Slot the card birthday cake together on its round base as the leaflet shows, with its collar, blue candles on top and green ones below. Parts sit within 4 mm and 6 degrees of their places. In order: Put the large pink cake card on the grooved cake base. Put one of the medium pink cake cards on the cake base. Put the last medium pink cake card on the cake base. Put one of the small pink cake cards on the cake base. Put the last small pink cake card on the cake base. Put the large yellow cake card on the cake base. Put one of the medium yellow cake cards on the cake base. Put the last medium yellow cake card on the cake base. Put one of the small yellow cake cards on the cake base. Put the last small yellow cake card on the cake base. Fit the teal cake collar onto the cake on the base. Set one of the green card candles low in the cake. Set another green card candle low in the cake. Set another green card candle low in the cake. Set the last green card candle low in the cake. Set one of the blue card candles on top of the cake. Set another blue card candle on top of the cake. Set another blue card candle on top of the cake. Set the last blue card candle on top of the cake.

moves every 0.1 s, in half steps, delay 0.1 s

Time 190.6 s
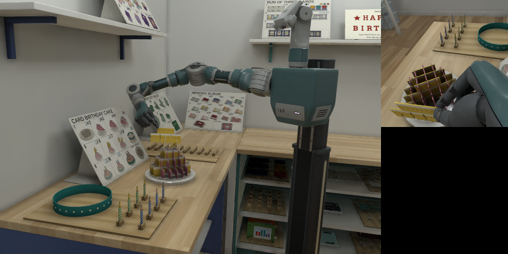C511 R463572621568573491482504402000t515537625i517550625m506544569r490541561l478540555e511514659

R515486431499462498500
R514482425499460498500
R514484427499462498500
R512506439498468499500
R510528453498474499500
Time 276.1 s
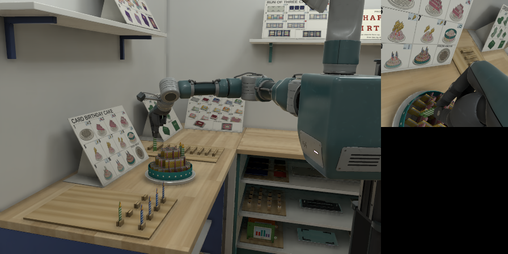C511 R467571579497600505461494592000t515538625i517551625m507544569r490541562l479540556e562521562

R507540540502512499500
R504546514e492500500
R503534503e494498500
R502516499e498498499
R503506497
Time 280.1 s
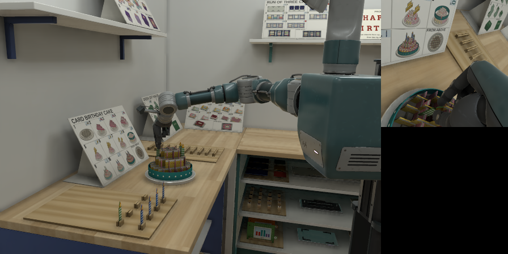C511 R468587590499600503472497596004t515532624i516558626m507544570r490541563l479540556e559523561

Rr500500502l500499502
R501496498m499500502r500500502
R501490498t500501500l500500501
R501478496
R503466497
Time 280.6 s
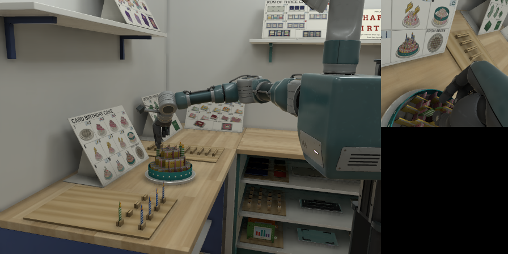C511 R468586590499600503472497596005t515533625i515561625m506544574r490541566l478539559e559523561

R502464499500498500500i500499500
R502472499
R502482499
hold
hold
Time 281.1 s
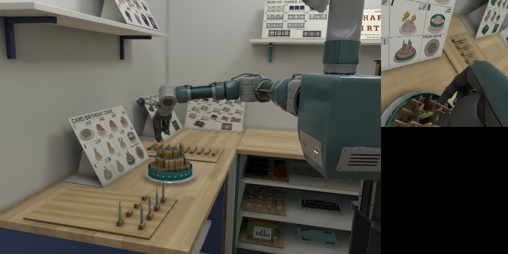C511 R468579590499600503471497596004t515533625i516560625m506544574r490541566l478539559e560522562

hold
R502494488502498501500t500496500i499505500
R499490475502496501500
R495494446500488500500t500496500
R492502422500482500500i500502500
R488510402502478501500
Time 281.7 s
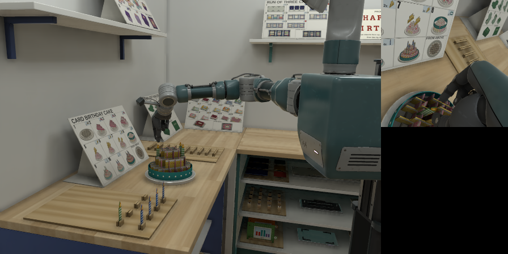C511 R468578585499600503468496595010t515529625i515564625m506544574r490541566l478539559e560522562

R486512393501476502500
R486514387499474502500
R486514387500474500500e477500493
R486512389500474500500e471498491
R485512391500474500500e468502488
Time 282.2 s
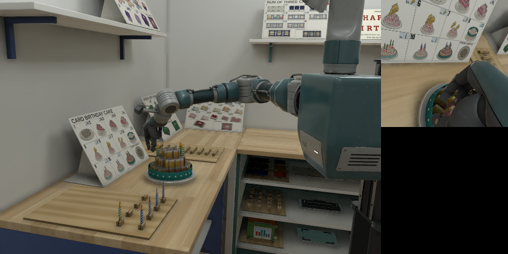C511 R464582559497600504448495585011t515528625i515565625m506544574r490541566l478539559e557523561

R488514390500474500500e466504488
R488512390499474502500
R486512389499474502500
R486514389500474500500
R486514389500474500500
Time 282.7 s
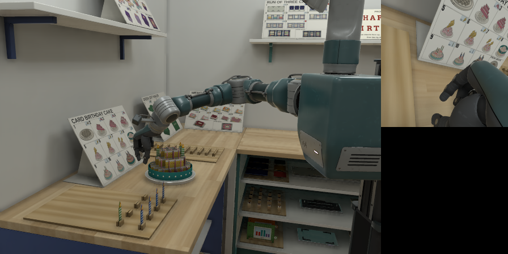C511 R459585531495600503430494571011t515528625i515565625m506544574r490541566l478539559e548524557

R488512390501474502500e449508470
R488512390501474502500e447504467
R488512390500474500500
R485514391500474500500
R486514393500474500500
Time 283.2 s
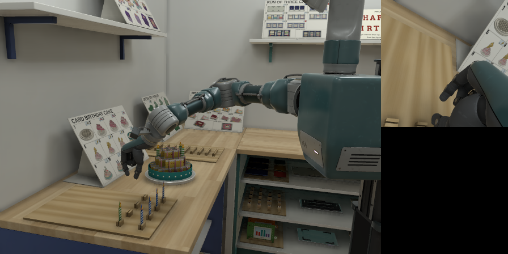C511 R455589503494600503416493553011t515528625i515565625m506544574r490541566l478539559e534526549

R487512398499476502500e451510456
R489512411499480502500e456508457
R495518442501486502500e471506470
R500522473e486512483
R502516494500498500500
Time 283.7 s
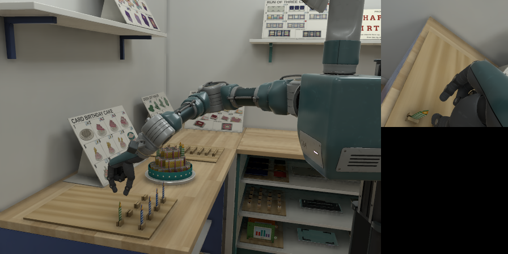C511 R451593480493600503407492536011t515528625i515565625m506544574r490541566l478539559e522529538

hold
hold
hold
R503510497t500504500i500498500
R503522497t500507500i500496500
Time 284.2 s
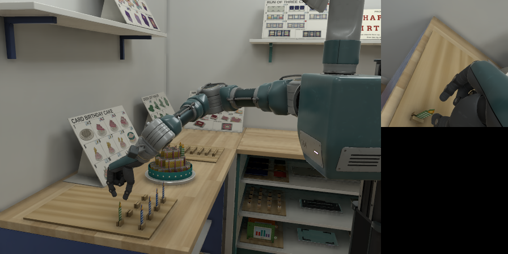C511 R451595479493600503407493535011t515528625i515565625m506544574r490541566l478539559e522530538

R503530497500498500500i500496500
R501528496t500506500i500495500
R503520497t500505500i500495500
R502512499t500505500i500495500
Rt500506500i500495500
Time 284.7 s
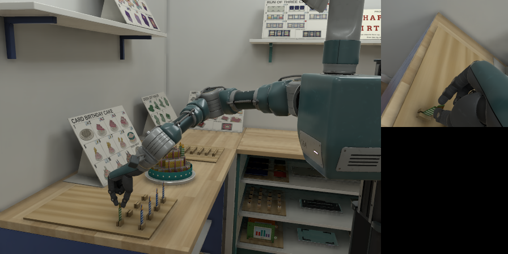C511 R451602479493600502406493534000t515538625i516558626m506544574r490541566l478539559e521533537

Ri501495500
R501498498t500502499
Rt501505498i501495498m500500499r500500499l501500499
Rm501500497r500500497l501501498
R502496499t501508498i501495498
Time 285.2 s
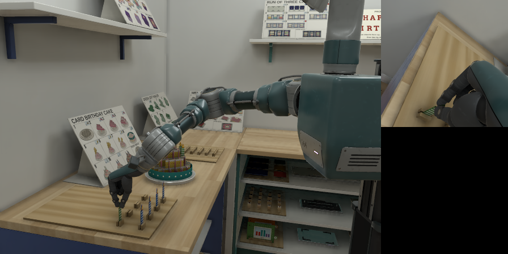C511 R451602479493600502406493534000t515541625i517554626m506544574r490541565l479539559e521533537

R502486499m500500497r500500497l500500498
R504474501500502500500t500506499m500500497r499500497l500500498
R505458516500504500500
R508448536500510500500
R514452565500516500500e535472538
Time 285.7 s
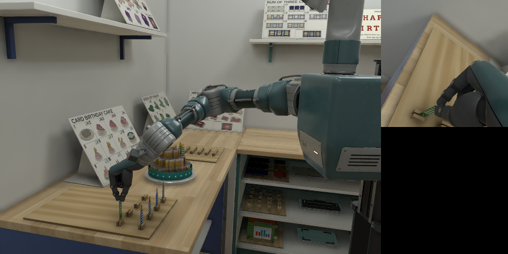C511 R451596481493600502407493536000t515542625i517555626m506544569r490540561l479540555e522532538

R517466587501522498500e545474545
R520474600501526498500e552480547
R521474603500528500500e556488544
R519472602500526500500e558486543
R522474601500526500500e557488538
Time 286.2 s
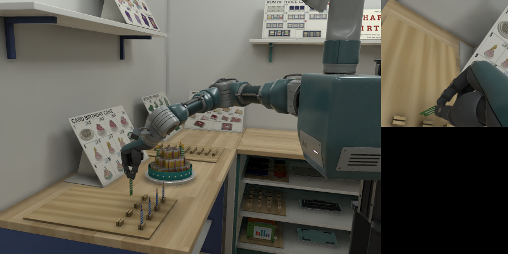C511 R456588505494600503417493555000t515542625i517555626m507544569r490540561l479540555e534526549

R520474600502526501500t501506498m500500499r500501499e553486533
R520472600502526501500
R519472602501526498500
R521472603501526498500
R521474603502526501500
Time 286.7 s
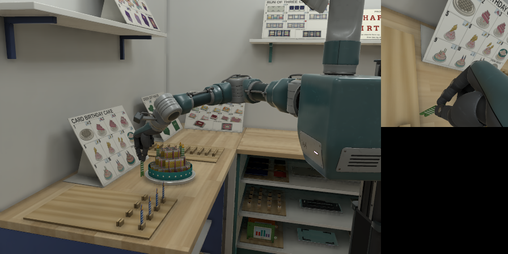C511 R461581532496600504432494573000t515542625i517555626m507544568r490541560l479540555e548523557

R520474600502526501500
R519474602500528500500
R520472600500526500500
R520472600502526501500
R522472601502526501500t502505498i500494498
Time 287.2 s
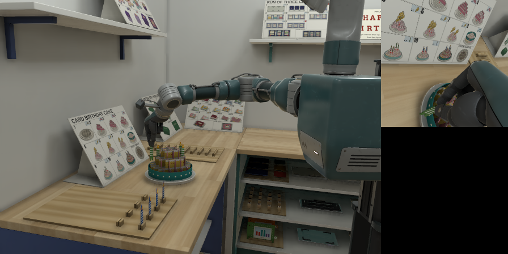C511 R466575558497600505450494587000t515542625i517555626m507544568r490541560l479540555e559522561

R519476602502526501500e519492508
R520482598500526500500e513494504
R515510574500520500500e505500504
R511538545502512501500e500506500
R505544518502506501500
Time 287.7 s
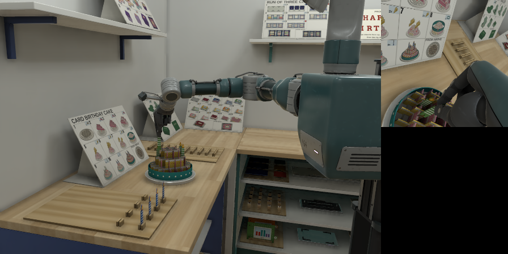C511 R471573581498600506469494595000t515542625i516555626m507544568r490541560l479540555e563521563

R503532505
R503516497
hold
hold
hold
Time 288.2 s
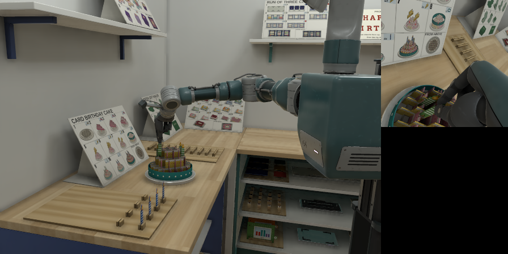C511 R471579583498600506471493595000t515542625i516555626m507544568r490541560l479540555e563522562

hold
R502500499502498501500
R502504499502494501500
R502508499502494501500
R502508499502494501500
R501508498
R502508499
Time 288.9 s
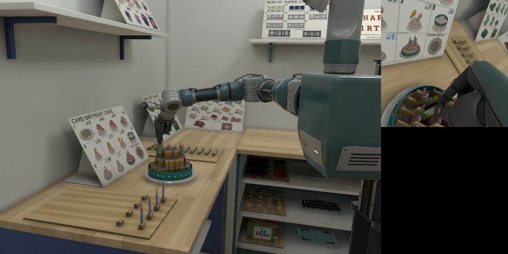C511 R471581583497600507467492594000t515542625i516555626m507544568r490541560l479540555e564522563

R502508499
R503508497500502500500
R501510496
R501510496
R502510499
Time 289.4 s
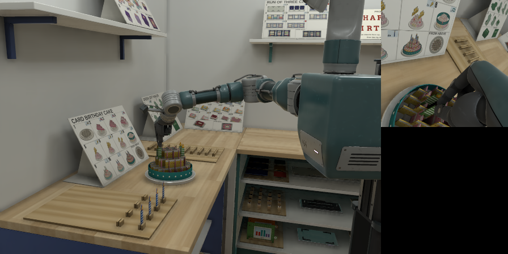C511 R471583583497600508467492594000t515542625i516555626m507544568r490541560l479540555e563523563

R502508499
R502508499
R503508497
R503508497
R502508499t500505498
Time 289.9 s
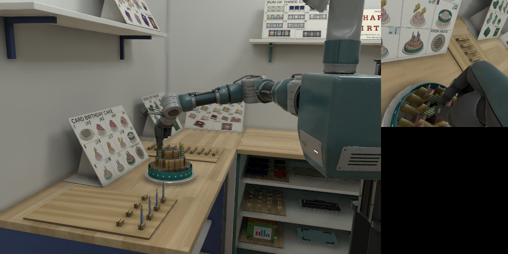C511 R471586583497600508467492594000t516542625i516555626m507544568r490541560l479540555e563523562

hold
R502498499
hold
hold
hold
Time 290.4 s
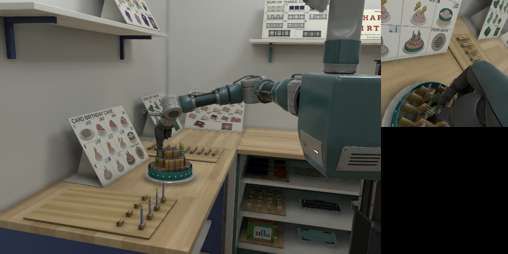C511 R471587583497600508467492594000t515542624i516555626m507544568r490541560l479540555e563523562

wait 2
Rt501505499
Rt500502500i500498500
Rt500500499i500501500
Rt500499500
Rt500498500i500502500
Rt500498500i500502500
Rt500496500i499504500
Rt500494500i499504500m500500502r500500502l500500502
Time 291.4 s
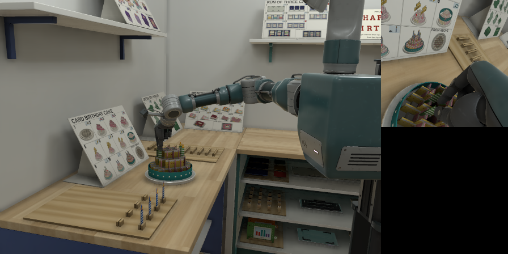C511 R471587583497600508467492594000t515539624i516557626m507544568r490541560l479540555e563523562

Rm500499504r500499503
Rr500499504
Rm500499503l500500502
Rm500500502r500500502
Rr500500502
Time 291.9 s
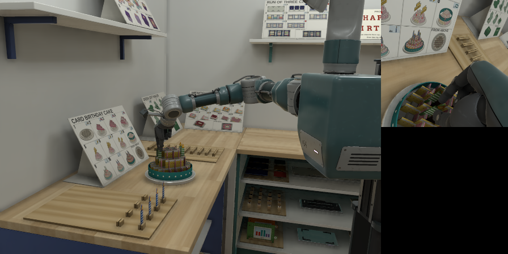C511 R471587583497600508467492594003t515534624i515561626m507543572r490540564l478540558e563523562

R501492496m500501501l501500501
R501486496
R502476499l501499501
R502466499
R502466499
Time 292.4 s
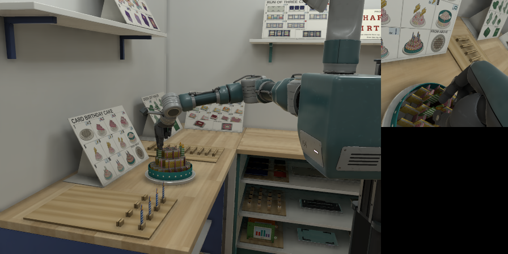C511 R471585583497600508467492594004t515534624i515561626m507544574r490540566l479539559e563523563

R501474496
R502486499
hold
R502496499
hold
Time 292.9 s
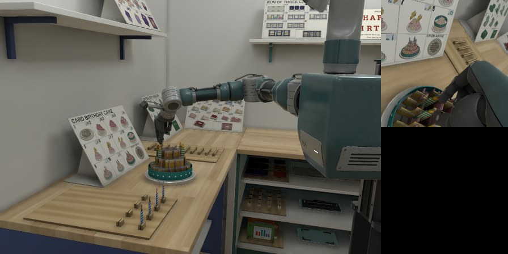C511 R471580583497600508467492594004t515534624i515561626m507544574r490540566l479539560e564522563

hold
hold
R502492492500498500500t500497500i500502499
R503486482500494500500t501495500i500505499
R508490461500486500500
R512502439500476500500t500497500
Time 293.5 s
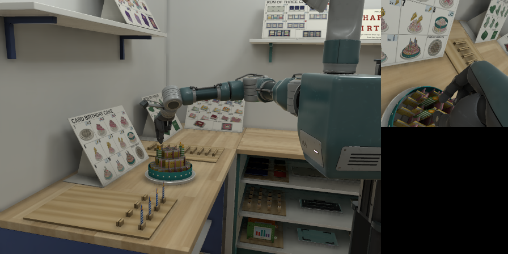C511 R471578582497600507466492594007t515531624i515562625m507544574r490540566l479539560e564522563

R516514421500470500500
R516520413500466500500
R517522409500464500500
R517520409500464500500
R517520409498464499500
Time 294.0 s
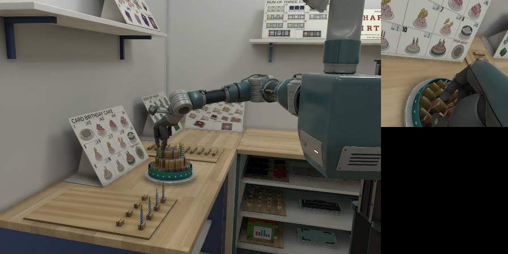C511 R474581565496600507445492583011t515528624i515566625m507544574r490540566l479539560e570522564

R517520409498464499500
R517522409498464499500
R517522409500464500500
R515520408500464500500
R515520410498464499500
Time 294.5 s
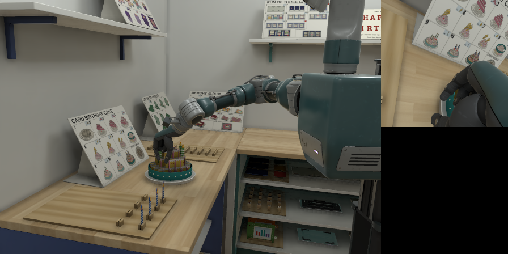C511 R478587540494600505420492559011t515528624i515566625m507544574r490540566l479539560e571523564

R515520417498466499500
R513520429498472499500
R510522455500482500500
R506524479500492500500
hold
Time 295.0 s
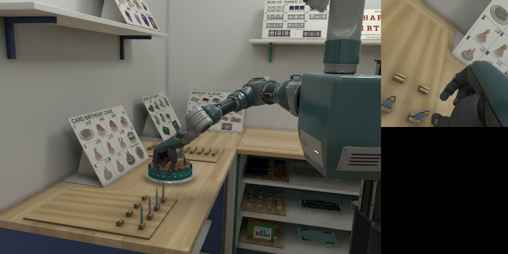C511 R480593521493600503407493536011t515528624i515566625m507544574r490540566l479539560e568525563

R502504499
hold
hold
R500512500500498500500t500504500i500499500e496494501
R498524501t500506500i500497500
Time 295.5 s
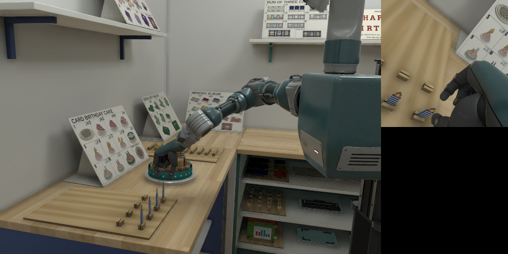C511 R480595521493600503407493536011t515528624i515566625m507544574r490540566l479539560e568525563

R498528499t500506500
R502528499t500505500i500497500
R502520499t500505500i500496500
R502512499t500505500
Rt500505500i500496500
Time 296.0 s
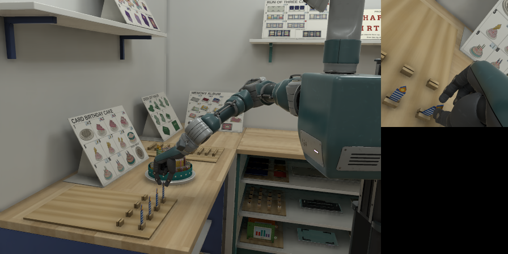C511 R480602521493600502406493535000t515537625i516561625m507544574r490540566l479539560e566526563

Rt500505500i501496500
Rt500504500i501496501
Ri501496501
Rt500501500i500497500
R501496498t500504498i500495497m500500499r500500498l500500499
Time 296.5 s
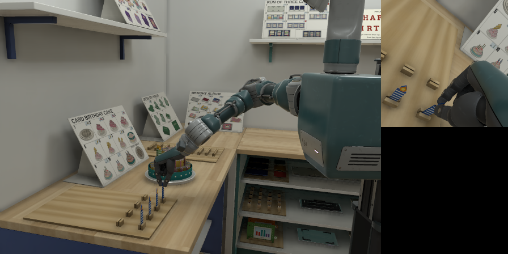C511 R480602521493600502406493535000t515542625i516557627m507544574r490540566l479539560e565526563

R501486498t500505498m500500497r500500497l500500498
R502470501t501507498i501495498r500500497l500500497
R504446514500506500500m500500497r500500497
R505430531500514500500m500500497l500501498
R505436558500524500500r500501498
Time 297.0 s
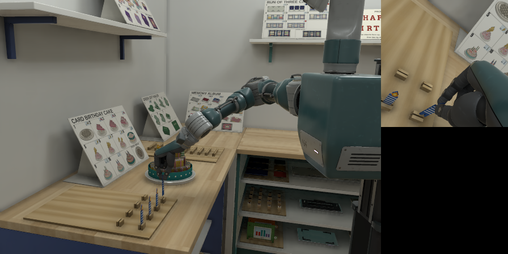C511 R480595523493600503407493537000t515543624i516556626m507544570r490540563l479539557e568525563

R507450580500534500500
R507460592500540500500
R507460592502540501500
R507462592502540501500
R509460593500540500500
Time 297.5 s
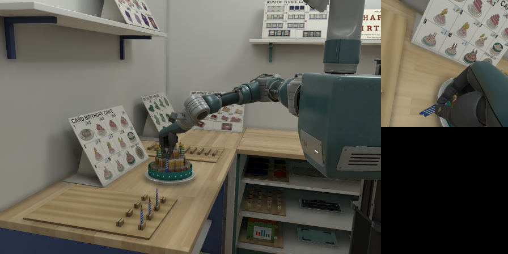C511 R482583545494600504423493564000t515543625i516556626m507544569r490541561l478540556e576522565

R509460593500540500500
R509460593502540499500
R507460592502540499500
R506460592500540500500
R507464586500538500500
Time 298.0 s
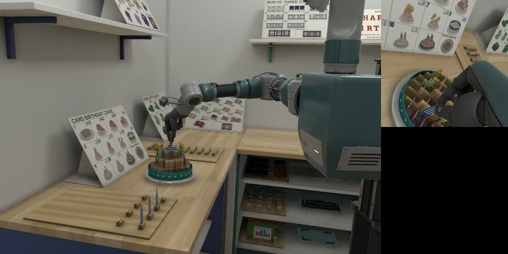C511 R484573569497600506451493587000t515543625i516556626m507544569r490541561l478540556e580521565

R508474576502534501500
R506494548502524501500
R504514522502514501500
R503516503
R502506499
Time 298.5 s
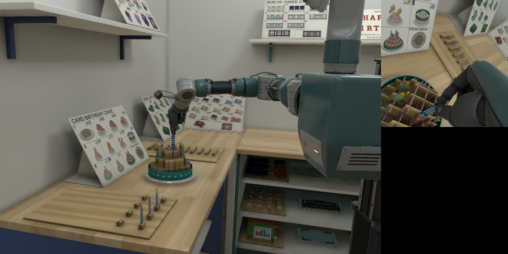C511 R485571583498600507471493595000t515543625i516556626m507544569r490541561l478540556e577521565

hold
hold
R501500496
R503504497502498501500
R503508497
R503510497502498501500
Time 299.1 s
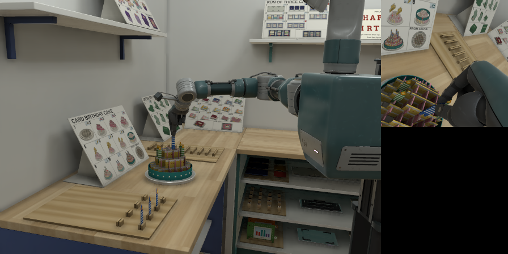C511 R485572583498600507470492595000t515543625i516556626m507544569r490541561l478540556e577521565

R503510497500498500500
R503510497
R503510497
R501510498
R501510498
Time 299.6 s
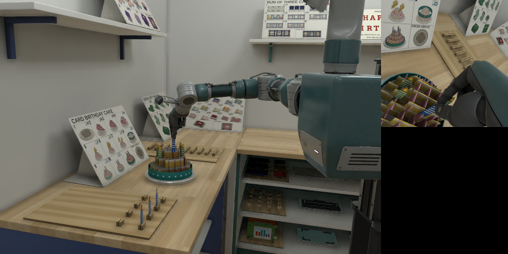C511 R485575583498600507469492595000t515543625i516556626m507544569r490541561l478540556e578521565

R502510499
R503510497
R503510497
R501510496
R501510498
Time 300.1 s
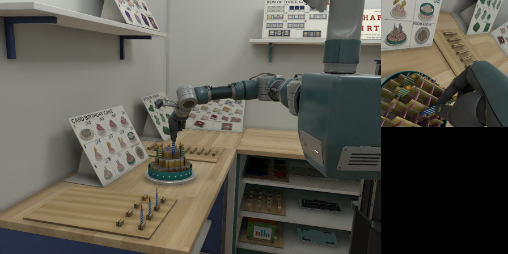C511 R485578583498600507469492595000t515543625i516556626m507544569r490541561l478540556e577521565

R502506499
hold
hold
R501498498
hold
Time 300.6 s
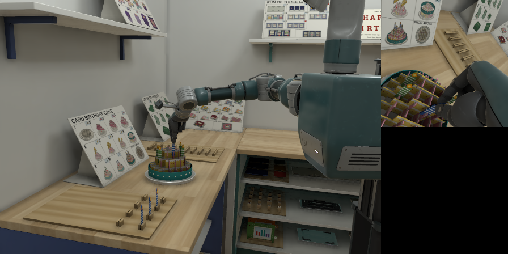C511 R485579583497600508469492595000t515543625i516556626m507544569r490541561l478540556e577521565

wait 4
Rt500503499i500496499
Rt500501500i500499500
Rt500499500i500501500
Rt500499500i500501500
Rt500498500i500502500
Rt500497500i500503500
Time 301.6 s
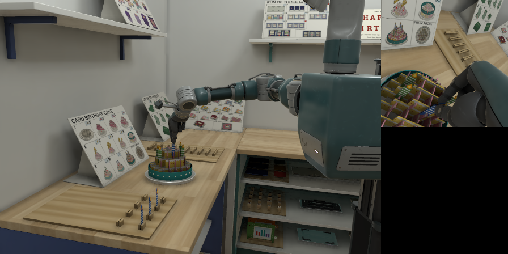C511 R485579583498600507469492595000t515542625i516558626m507544569r490541561l478540556e577521565

Rt500492500i499505500m500500501r500500501l500500501
R503498497i499503500m500500502r500500502l500500502
Ri499500500
Ri500499500m500500502r500500502l500500502
Rm499500502r500500502
Rm499500502r500500502
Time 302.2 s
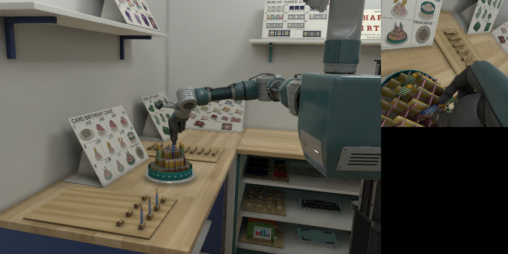C511 R485579583498600507469492595004t515534625i515561626m507544571r490541564l478540558e577521565

R502496499m500500502
R502490499m500500502l501499501
R502482499
R501470496
R501464496
R501468498r500500501
